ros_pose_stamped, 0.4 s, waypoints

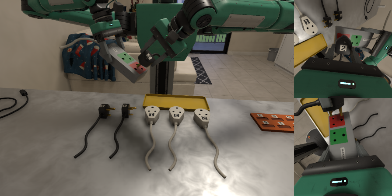R 461 -223 236, 14 27 -95, 88 -48 -1, 76. L 511 -99 247, -36 -63 -69, -33 -61 72, 49. Camera 1086 -104 409, -87 -1 -50, 0 100 -1
right_pose: {position: {x: 0.4611, y: -0.2232, z: 0.2356}, orientation: {x: -0.849, y: -0.505, z: -0.130, w: 0.082}}
right_gripper: {position: 0.0759}
left_pose: {position: {x: 0.5106, y: -0.0987, z: 0.2465}, orientation: {x: 0.891, y: -0.229, z: -0.103, w: 0.379}}
left_gripper: {position: 0.0492}

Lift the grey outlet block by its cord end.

right_pose: {position: {x: 0.4611, y: -0.2232, z: 0.2356}, orientation: {x: -0.849, y: -0.505, z: -0.131, w: 0.082}}
right_gripper: {position: 0.0659}
left_pose: {position: {x: 0.5106, y: -0.1008, z: 0.2465}, orientation: {x: 0.898, y: -0.232, z: -0.100, w: 0.360}}
left_gripper: {position: 0.0397}
